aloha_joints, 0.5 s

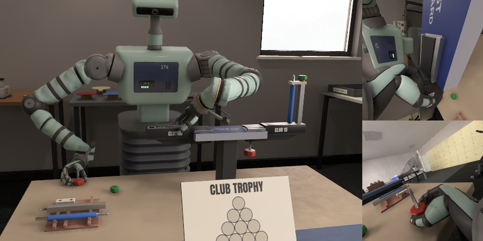R joints 8 65 -69 116 90 92 -10, 358 -314 14, 85 40 -35, 46 -88 10, 36, tips 13 14 105, 18 62 106, 4 63 106. L joints 84 36 -65 66 -83 113 -6, 494 18 221, 0 -67 -75, 100 -1 0, 34, tips 13 -13 105, 17 -59 105, 3 -60 105. Torso joints 219. Base. Camera 1562 -181 498, -96 19 -22, 19 98 2
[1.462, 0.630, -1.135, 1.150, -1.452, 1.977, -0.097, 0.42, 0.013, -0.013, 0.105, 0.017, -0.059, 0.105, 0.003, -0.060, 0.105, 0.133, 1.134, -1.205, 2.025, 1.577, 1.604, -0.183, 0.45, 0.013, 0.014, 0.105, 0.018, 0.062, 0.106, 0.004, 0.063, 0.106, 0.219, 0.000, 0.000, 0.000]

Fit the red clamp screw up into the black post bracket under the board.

[1.462, 0.636, -1.133, 1.156, -1.452, 1.979, -0.095, 0.24, 0.016, -0.048, 0.094, 0.017, -0.037, 0.098, 0.004, -0.048, 0.101, 0.123, 1.180, -1.184, 2.110, 1.595, 1.620, -0.228, 0.23, 0.014, 0.026, 0.102, 0.018, 0.053, 0.104, 0.004, 0.057, 0.104, 0.219, 0.000, 0.000, 0.000]
